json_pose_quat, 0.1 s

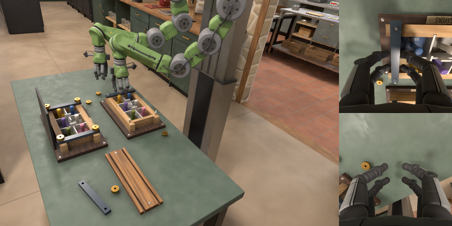R 442 -344 74, 0 0 -100, -56 -83 0, 30, tips 19 -23 146, 18 23 146, -18 23 146, -18 -22 146. L 422 -126 81, 0 0 -100, 2 100 0, 24, tips 19 19 146, 18 -20 146, -18 -20 146, -18 20 146. Base. Camera 882 907 697, -51 -66 -55, -82 56 9
{"right": {"position": [0.442, -0.344, 0.074], "rotation": [0.001, -0.956, 0.294, 0.000], "gripper": 0.030, "thumb": [0.019, -0.023, 0.146], "index": [0.018, 0.023, 0.146], "middle": [-0.018, 0.023, 0.146], "ring": [-0.018, -0.022, 0.146]}, "left": {"position": [0.422, -0.126, 0.081], "rotation": [0.001, 0.009, 1.000, 0.001], "gripper": 0.024, "thumb": [0.019, 0.019, 0.146], "index": [0.018, -0.020, 0.146], "middle": [-0.018, -0.020, 0.146], "ring": [-0.018, 0.020, 0.146]}, "base": [0.000, 0.000, 0.000]}

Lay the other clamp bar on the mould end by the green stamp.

{"right": {"index": [0.018, 0.022, 0.146]}, "left": {"position": [0.422, -0.126, 0.111], "rotation": [0.001, 0.008, 1.000, 0.001], "gripper": 0.026, "thumb": [0.019, 0.021, 0.146], "index": [0.018, -0.021, 0.146], "middle": [-0.018, -0.022, 0.146], "ring": [-0.018, 0.021, 0.146]}}
